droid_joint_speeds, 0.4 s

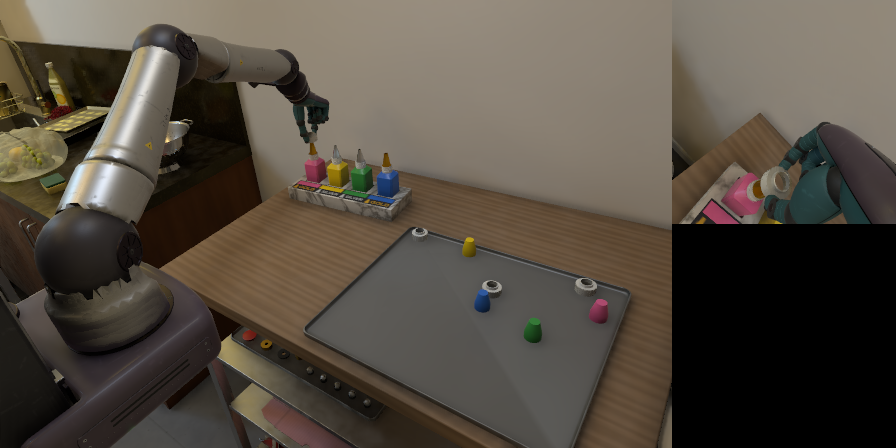R joints -30 63 -21 47 20 36 -1, 764 279 168, 0 0 -100, 97 25 -1, 18, tips 16 23 124, 15 67 125, 7 45 62, -11 43 56, -22 42 51. Torso joints 771. Base. Camera -98 -552 627, 63 57 -53, 62 -78 -11

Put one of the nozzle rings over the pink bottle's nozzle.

[0.00, 0.00, 0.00, 0.00, 0.00, 0.00, 0.00, 0.97, 0.000, 0.000, 0.000, 0.000, 0.000, 0.000, 0.000, 0.000, 0.000, 0.000, 0.000, 0.000, 0.000, 0.000, 0.000, 0.000, 0.000, 0.000, 0.000]
